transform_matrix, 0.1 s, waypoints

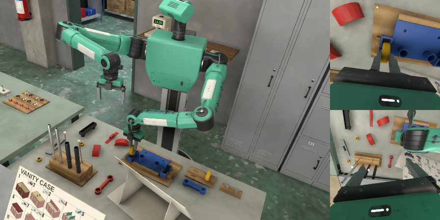R 485 -223 422, 0 0 -100, -10 99 0, 110. L 441 -110 107, 1 0 -100, 21 98 0, 21. Base. Camera 1537 269 1141, -82 -16 -55, -26 96 10
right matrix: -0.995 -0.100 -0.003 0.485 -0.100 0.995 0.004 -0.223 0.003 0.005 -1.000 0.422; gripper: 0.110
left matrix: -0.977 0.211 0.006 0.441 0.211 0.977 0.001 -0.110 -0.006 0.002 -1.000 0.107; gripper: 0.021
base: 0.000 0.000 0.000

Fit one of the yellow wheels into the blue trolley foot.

right matrix: -0.995 -0.096 -0.009 0.485 -0.096 0.995 0.009 -0.223 0.008 0.010 -1.000 0.422
left matrix: -0.975 0.220 0.001 0.441 0.220 0.975 0.006 -0.110 0.000 0.006 -1.000 0.101; gripper: 0.000
